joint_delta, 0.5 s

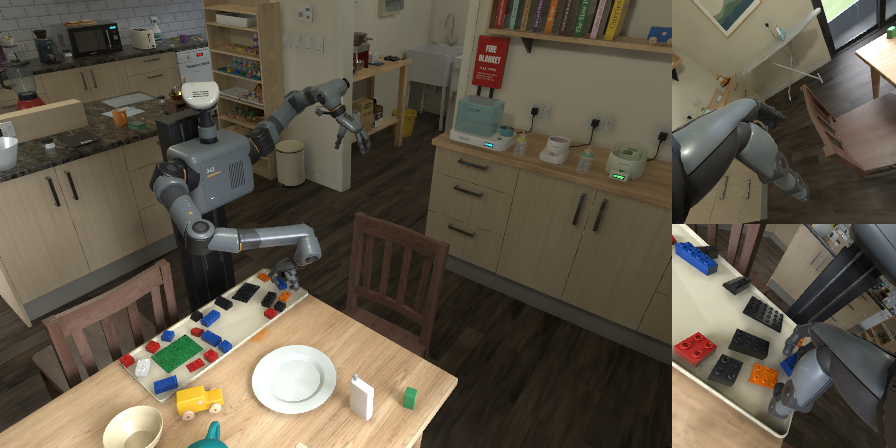R joints 66 31 -71 81 105 -103 -121, 482 -61 46, -1 0 -100, -100 -8 1, 28, tips 17 16 108, 27 77 109, 6 44 75, -13 40 67. L joints 97 126 -70 115 -80 78 -151, 432 379 432, 1 0 -100, -97 -26 -1, 96, tips 17 13 122, 29 -106 123, 6 -107 125, -18 -107 121. Torso joints 609. Base. Camera 1450 -943 1106, -54 66 -52, 77 64 0

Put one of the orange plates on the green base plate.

R485472466449473526456501t500500500i500500500m500500500r500500500 L500499501499500502500500 T499 B500500500
